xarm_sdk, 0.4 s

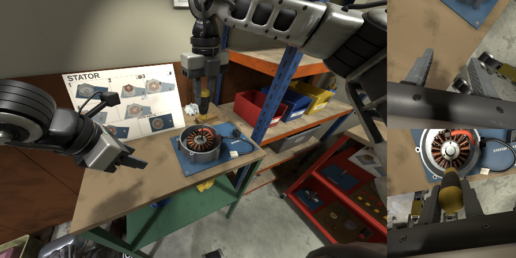R 455 -137 241, 0 -2 -100, 18 -98 2, 29. L 360 73 150, 26 -41 -88, -84 -54 0, 54. Base. Head -14 40. Camera 122 -21 420, 74 -19 -65, -25 -97 0
right.set_servo_cartesian([455.3, -137.5, 240.5, 178.9, 0.4, 10.6])
right.set_gripper_position(222)
left.set_servo_cartesian([360.4, 73.2, 150.2, 180.0, -28.8, -57.4])
left.set_gripper_position(415)
base.move(0.0, 0.0, 0.0)
head.move(-14.3, 40.2)

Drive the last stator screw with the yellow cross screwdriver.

right.set_servo_cartesian([454.5, -137.2, 234.1, 178.9, 0.4, 10.6])
right.set_gripper_position(148)
left.set_servo_cartesian([360.3, 73.3, 150.2, 180.0, -28.8, -57.4])
base.move(0.0, 0.1, 0.0)
